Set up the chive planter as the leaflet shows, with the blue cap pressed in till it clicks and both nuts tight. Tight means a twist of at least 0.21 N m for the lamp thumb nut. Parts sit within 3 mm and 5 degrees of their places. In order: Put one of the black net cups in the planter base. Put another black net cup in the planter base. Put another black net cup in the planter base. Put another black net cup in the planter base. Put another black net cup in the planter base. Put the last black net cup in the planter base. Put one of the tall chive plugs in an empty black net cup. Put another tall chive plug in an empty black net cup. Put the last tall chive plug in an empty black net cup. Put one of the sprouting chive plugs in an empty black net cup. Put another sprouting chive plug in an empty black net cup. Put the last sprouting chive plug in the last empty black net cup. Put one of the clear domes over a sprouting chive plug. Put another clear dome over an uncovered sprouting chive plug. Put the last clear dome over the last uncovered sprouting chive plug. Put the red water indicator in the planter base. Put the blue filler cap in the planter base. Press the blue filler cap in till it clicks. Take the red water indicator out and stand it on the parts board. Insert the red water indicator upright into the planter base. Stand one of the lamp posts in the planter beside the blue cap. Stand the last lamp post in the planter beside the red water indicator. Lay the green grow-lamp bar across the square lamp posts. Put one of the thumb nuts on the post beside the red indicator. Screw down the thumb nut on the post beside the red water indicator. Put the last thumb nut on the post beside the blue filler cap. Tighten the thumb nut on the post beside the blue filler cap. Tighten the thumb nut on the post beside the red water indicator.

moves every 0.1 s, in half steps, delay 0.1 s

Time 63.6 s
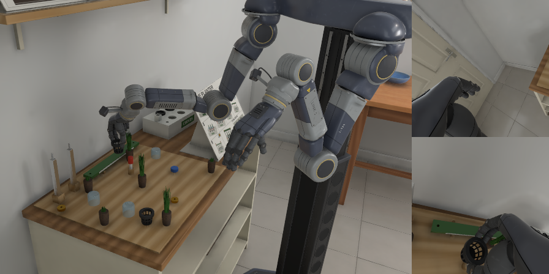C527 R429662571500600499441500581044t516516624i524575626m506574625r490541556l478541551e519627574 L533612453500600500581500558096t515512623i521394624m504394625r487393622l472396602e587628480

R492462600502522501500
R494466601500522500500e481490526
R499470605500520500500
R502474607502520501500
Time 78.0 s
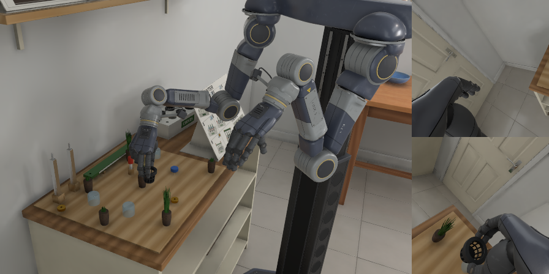C527 R465657517499600499479499402043t515517624i524576626m506574625r490541557l479540552e530631582 L533612453500600500581500558096t515512623i521394624m504394625r487393622l472396602e586628480

R505434582501516498500t500508499r500502499l500501499
R506440588501516498500
R505444592501516498500
R505450597501516498500
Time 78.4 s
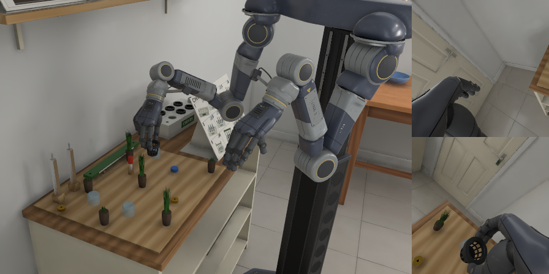C527 R466643536499600499466499406043t515517624i524576626m506574625r490543556l478541551e533631584 L533612453500600500581500558096t515512623i521394624m504394625r487393622l472396602e586628480

R505456600501516498500
R507460601500516500500
R507464601500516500500
R506470602501518498500
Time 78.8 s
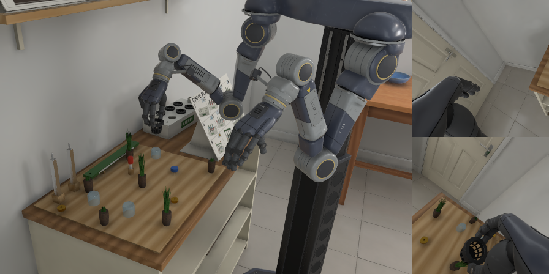C527 R467633558499600499454499411043t515517624i524576626m506574625r490543556l478541551e534631587 L533612453500600500581500558096t515512623i521394624m504394625r487393622l472396602e586628480

R505474604501518498500
R506478605501516498500
R506482605501516498500e491490533
R506486605500516500500e493490537
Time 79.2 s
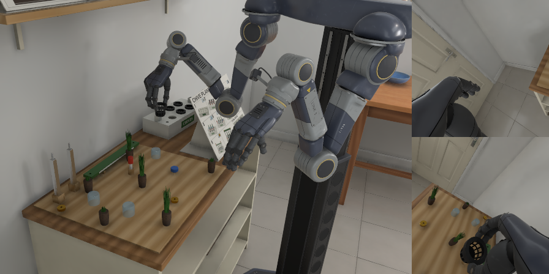C527 R468628581500600499442499418043t515517624i524576626m506574625r490543556l478541551e532630593 L533612453500600500581500558096t515512623i521394624m504394625r487393622l472396602e586628480

R508488606502516501500e495488541
R508492606502518501500e500486544
R506496605500518500500e502484546
R506502605501516498500e500484542
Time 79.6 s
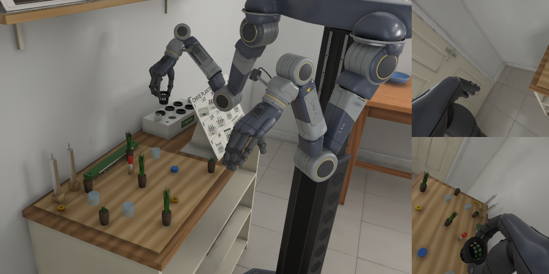C527 R469626604499600499432499427043t515517624i524576626m506574625r490543556l478541551e532627602 L533611453500600500581500558096t515512623i521394624m504394625r487393622l472396602e586628480

R506506605503516500500
R507510603502518501500
R507516603500518500500
R508522602500516500500
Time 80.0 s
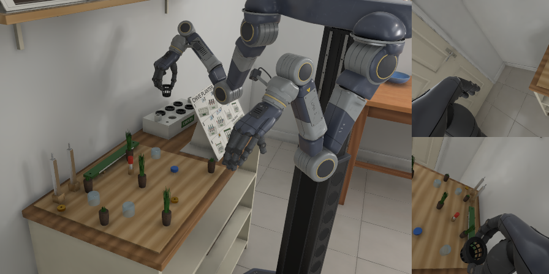C527 R469628628500600499423499436043t515517624i524576626m506574625r490543556l478541551e532623610 L533612454500600500581500558096t515512623i521394624m504394625r487393622l472396602e586628480

R507526601502516501500
R508534599503518500500
R508540596503518500500
R507546593502518501500e489484519
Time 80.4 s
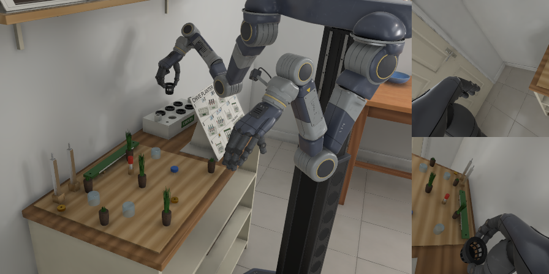C527 R471636651501600499415500447043t515517624i524576626m506574625r490543556l478541551e532619617 L533612454500600500581500558096t515512623i521394624m504394625r487393622l472396602e587628480

R506554588502518501500e478484514
R504562581502516501500e482482514
R504570577502516501500e483480517
R507578566503518500500e487482515
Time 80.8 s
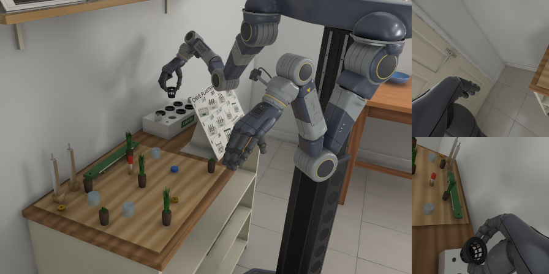C527 R471649670500600499409499458043t515517624i524576626m506574625r490543556l478541551e528615621 L533612453500600500581500558096t515512623i521394624m504394625r487393622l472396602e586628480

R504586552503518500500
R504588540502516501500
R503584524502514501500
R503560510503512500500
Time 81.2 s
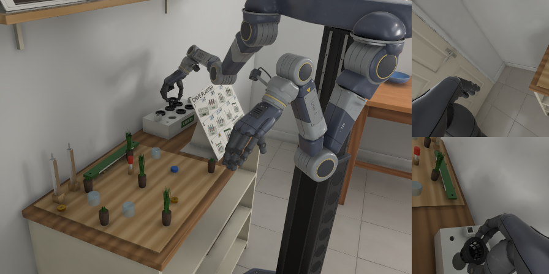C527 R472668681500600498405500470043t515517624i524576626m506574625r490543556l478541551e527611625 L533612454500600500581500558096t515512623i521394624m504394625r487393622l472396602e587628480

R503526502
hold
R501498498502500501500
hold
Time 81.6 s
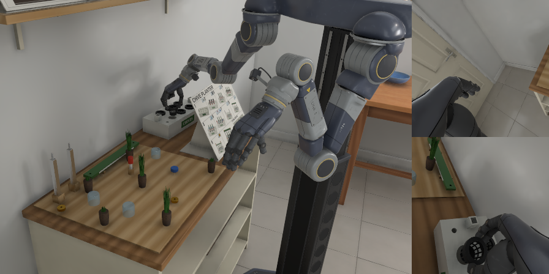C527 R472674682500600500403500474043t515517624i524576626m506574625r490543556l478541551e527612624 L533612453500600500581500558096t515512623i521394624m504394625r487393622l472396602e587628480

R500506500
R497520500
R497532500
R498536499
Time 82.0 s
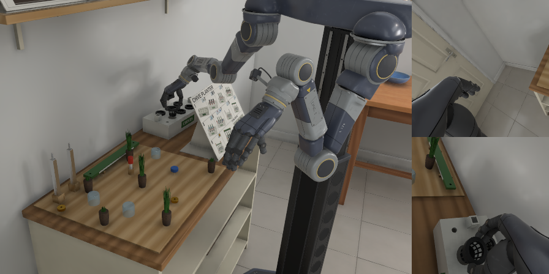C527 R471677682500600500403500474043t515517624i524576626m506574625r490543556l478541551e527610626 L533612453500600500581500558096t515512623i521394624m504394625r487393622l472396602e587628480

R503534500
R503528500
R503518500
hold
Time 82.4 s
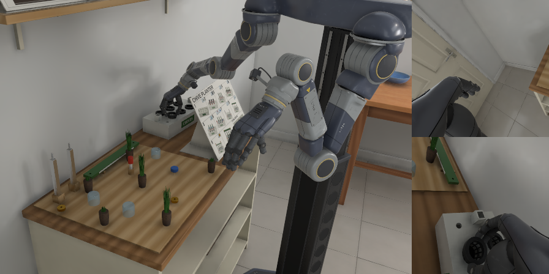C527 R471685682500600500404500474043t515517624i524576626m506574625r490543556l478541551e526607629 L533612454500600500581500558096t515512623i521394624m504394625r487393622l472396602e587628480

hold
hold
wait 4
R504496498
hold
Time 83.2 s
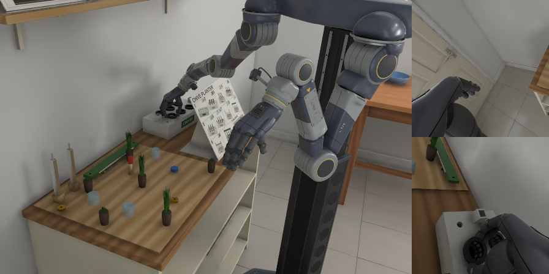C527 R471685682500600500403500474043t515517624i524576626m506574625r490543556l478541551e526607628 L533612454500600500581500558096t515512623i521394624m504394625r487393622l472396602e587628480

R504498498
hold
Rt500506499i500496499m500498500
Rt500502500i500499500m500499500
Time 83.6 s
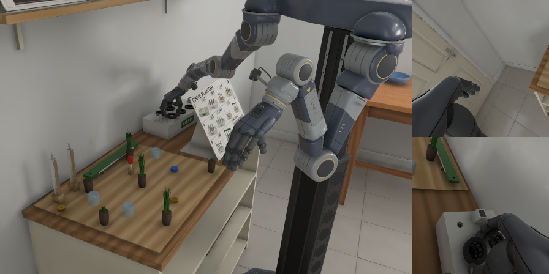C527 R471685682500600500403500474043t515517624i524575626m506574625r490543556l478541551e526607628 L533612453500600500581500558096t515512623i521394624m504394625r487393622l472396602e587628480

R503496500t500499500i500501500m500501500
R503494500t500498500i500502500m500502500
R503492500t500497500i500504500m500504500
R504484498t500496500i500505500m500505500
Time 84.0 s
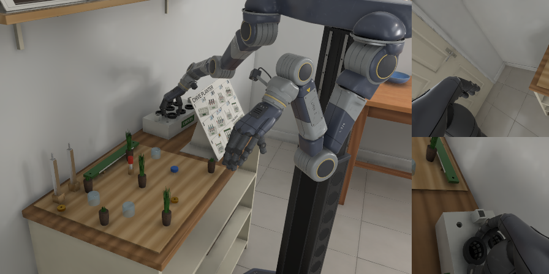C527 R471684682500600500403500474048t514515624i524578626m506576626r490543556l478541551e526607628 L533612453500600500581500558096t515512623i521394624m504394625r487393622l472396602e587628480

R503472495t500495500i500506500m500507500r500498504l500499501
R500460483500504500500t501497500r500499504l500498505
R498452464500508500500r500498507l500499504
R494452439500510500500r500500504l501499506
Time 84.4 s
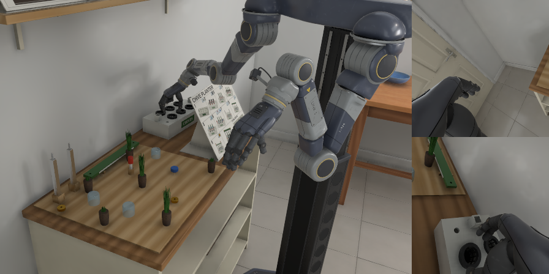C527 R470676678500600500403500477058t515511624i524584626m506583626r490541560l478540554e528615620 L533611454500600500581500558096t515512623i521394624m504394625r487393622l472396602e587628480

R492454418499512502500r500500503
R490460404499514502500r500500502l501500504
R486468399498516499500r500500502l500500502
R483474397498516499500
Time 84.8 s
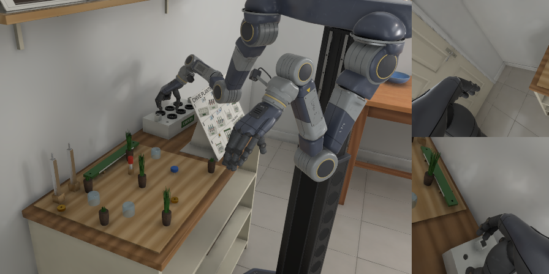C527 R467667659500600500401500487058t515510624i524584626m506583626r490541564l479539559e532627601 L533612453500600500581500558096t515512623i521394624m504394625r487393622l472396602e587628480

R480476397499514502500r500499501
R477478398499514502500r500499501
R474482398498514499500
R470484400498514499500r500500501
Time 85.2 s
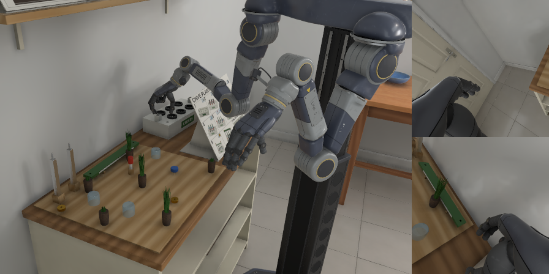C527 R462663636500600500400500499058t515510624i524584626m506583626r490540565l478539559e540632587 L533612453500600500581500558096t515512623i521394624m504394625r487393622l472396602e587628480

R465484401499514502500
R462486402499516502500
R458488404500516500500
R453490408500514500500
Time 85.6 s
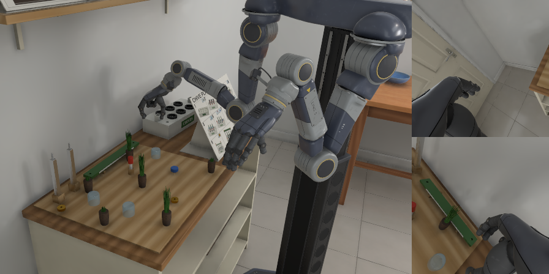C527 R453660614500600500401500511058t515510624i524584626m506583626r490540566l478539559e544634581 L533612453500600500581500558096t515512623i521394624m504394625r487393622l472396602e587628480

R450492408499514502500
R443492411499514502500
R442492412500514500500
R438494414500516500500e450492511
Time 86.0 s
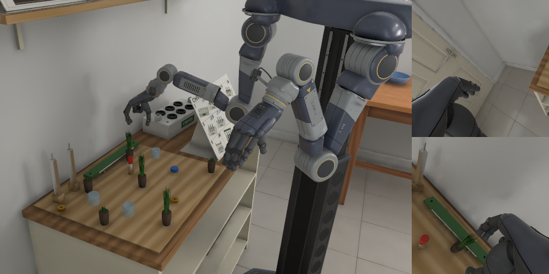C527 R440659594500600500402500521058t515510624i524584626m506583626r490540566l478539559e539633581 L533612453500600500581500558096t515512623i521394624m504394625r487393622l472396602e587628480

R437496416499516502500
R436496420499516502500
R435496419500514500500
R439496430500512500500
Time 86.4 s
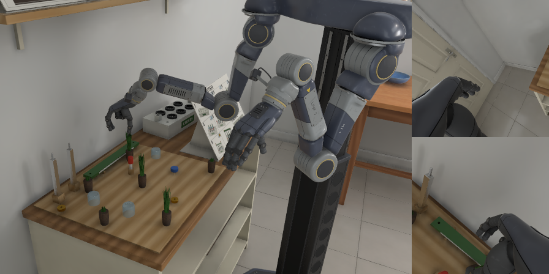C527 R425658576500600500405500532058t515510624i524584626m506583626r490540566l478539559e525629581 L533612453500600500581500558096t515512623i521394624m504394625r487393622l472396602e586628480

R450496440499512502500
R471496462
R492496487
R502498501
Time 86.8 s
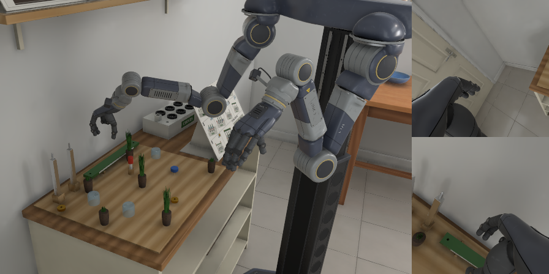C527 R417658567500600500407500538058t515510624i524584626m506583626r490540566l478539559e516625578 L533612453500600500581500558096t515512623i521394624m504394625r487393622l472396602e586628480

hold
hold
R503498500
B498499500
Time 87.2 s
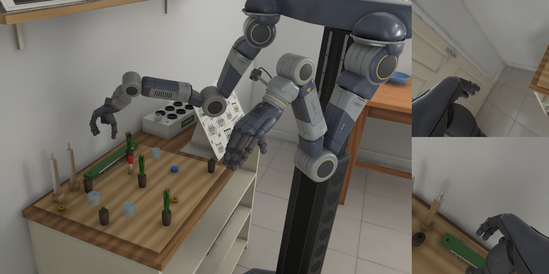C527 R417658567500600500407500537058t515510624i524584626m506583626r490540566l478539559e516625578 L533612454500600500581500558096t515512623i521394624m504394625r487393622l472396602e586628480

B490495500
B478488500
B465480499
B456475499
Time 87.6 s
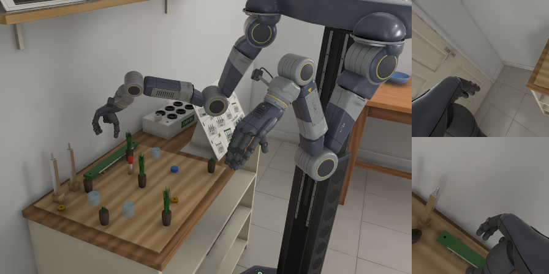C527 R421658574500600501407499537058t515510624i524584626m506583626r490540566l478539559e521626588 L537612460500600501581499558096t515512623i521394624m504394625r487393622l472396602e591629490

B453474499
B455475499
B461479500
B472485500
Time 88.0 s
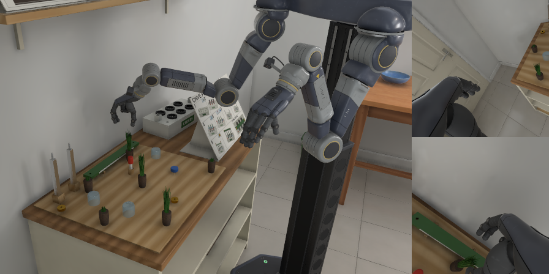C527 R432658599499600499407500538058t515510624i524584626m506583626r490540566l478539559e530625608 L547611485500600499581501558096t515512623i521394624m504394625r487393622l472396602e600628510

B486492500
hold
hold
hold
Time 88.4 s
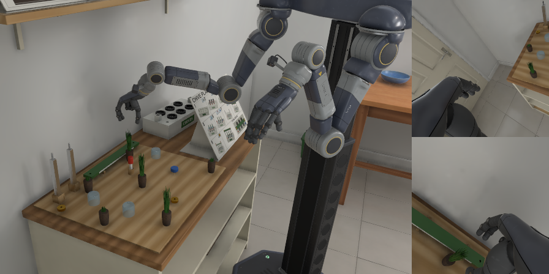C527 R433658600500600500407500538058t515510624i524584626m506583626r490540566l478539559e532625612 L548612486500600500581500558096t515512623i521394624m504394625r487393622l472396602e602628514

hold
hold
hold
hold
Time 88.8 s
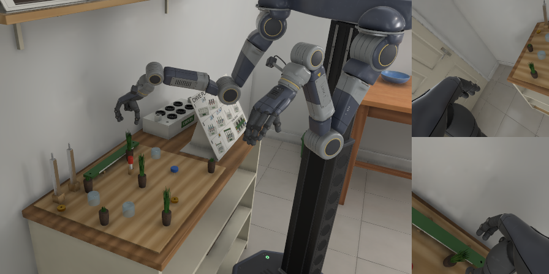C527 R433658601500600500407500538058t515510624i524584626m506583626r490540566l478539559e532626612 L549611487500600500581500558096t515512623i521394624m504394625r487393622l472396602e602628514

hold
hold
R502502497
R503516500
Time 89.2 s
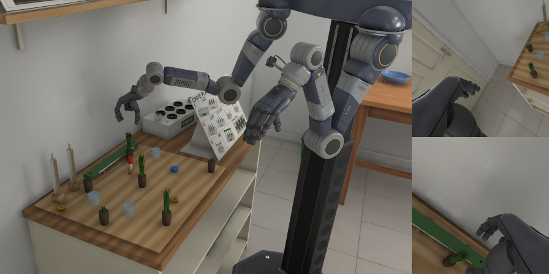C527 R433658601500600500407500538058t515510624i524584626m506583626r490540566l478539559e532626612 L548612487500600500581500558096t515512623i521394624m504394625r487393622l472396602e602628514

R503530500
R503534500
R501530498
R501518498500502500500
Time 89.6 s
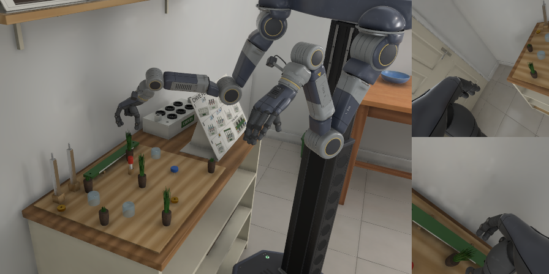C527 R433665601500600500407500538058t515510624i524584626m506583626r490540566l478539559e533626612 L548611487500600500581500558096t515512623i521394624m504394625r487393622l472396602e602628514

R503506500 L503500500
hold
hold
hold
hold
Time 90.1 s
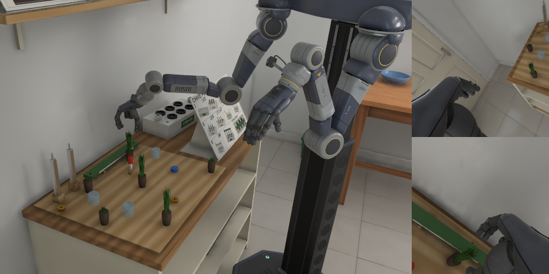C527 R433666600500600500408500538058t515510624i524584626m506583626r490540566l478539559e533626611 L548612487500600500581500558096t515512623i521394624m504394625r487393622l472396602e602629514

hold
R503498502
hold
hold
hold
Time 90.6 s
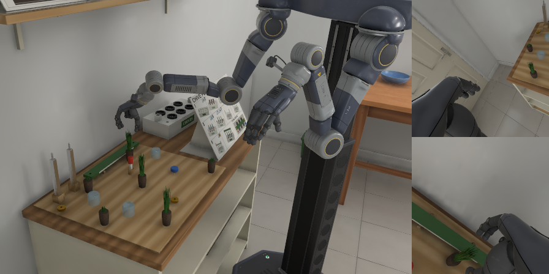C527 R433666601500600500408500538058t515510624i524584626m506583626r490540566l478539559e533626612 L548612487500600500581500558096t515512623i521394624m504394625r487393622l472396602e602629514

R503516500t500509500i500492500m500491500
R501534498t500512500i500489500m500488500
R504542498t500506500i500493500m500493500
R503542500t500509499i499496499m500496499r500500499
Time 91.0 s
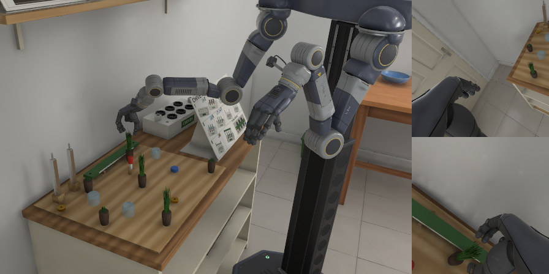C527 R433673601500600500408500538039t515520624i524575626m506573626r490540566l478539559e534626611 L548612487500600500581500558096t515512623i521394624m504394625r487393622l472396602e602628514

R503544500t500501500i500497500m500498500r500499500
R503542500t500506499i500494499m500495499r500500499
R502538501t501517496i499488498m500489497r500500497l501501498
R502530501t500504500i500498500m500498500r500501500l501500500
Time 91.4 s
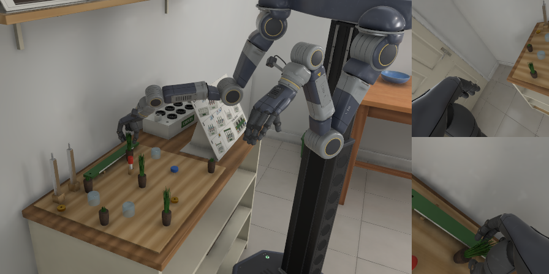C527 R433683601500600500408500538025t515528623i523568625m506567624r490540565l479539559e534627611 L548612487500600500581500558096t515512623i521394624m504394625r487393622l472396602e602628514

R503514500t500495501i500504501m500504501r500500501l500500501
hold
R503498500
hold
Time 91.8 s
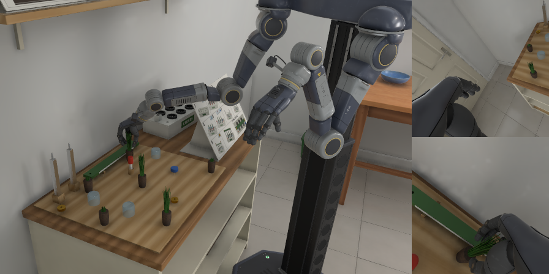C527 R433685601500600500408500538033t515523624i523571625m506571625r490540566l478539560e534626611 L548612487500600500581500558096t515512623i521394624m504394625r487393622l472396602e602628514

hold
hold
Rt500504500i500495500m500496500
hold
